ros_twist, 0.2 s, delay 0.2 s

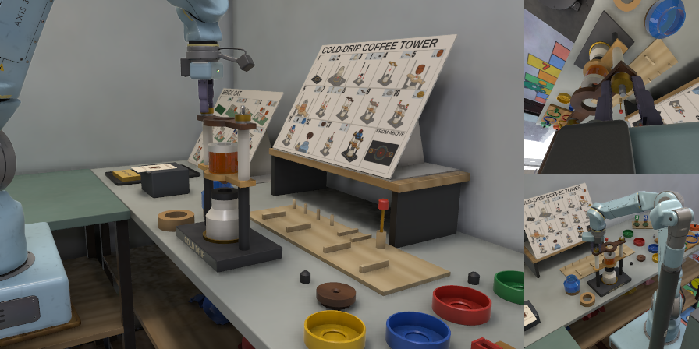R 479 46 1080, 0 0 -100, 62 78 0, 27. Camera 115 -840 1146, 48 85 -21, 87 -49 0

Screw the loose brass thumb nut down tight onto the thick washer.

twist: {linear: {x: -0.002, y: 0.002, z: -0.002}, angular: {x: 0.00, y: 0.00, z: -0.17}}
gripper: {position: 0.019}
